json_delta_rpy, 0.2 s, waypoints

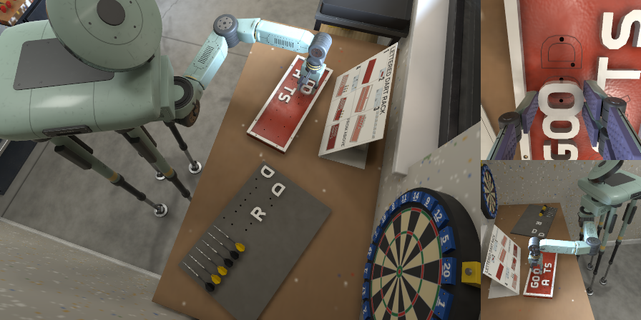R 754 131 61, 0 0 -100, -79 61 0, 49. Base. Camera 406 -584 1096, 2 37 -93, 99 -11 -3

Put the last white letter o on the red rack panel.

{"arm": {"position": {"x": -0.1, "y": 0.0, "z": -8.7}, "grip": 0.29}}
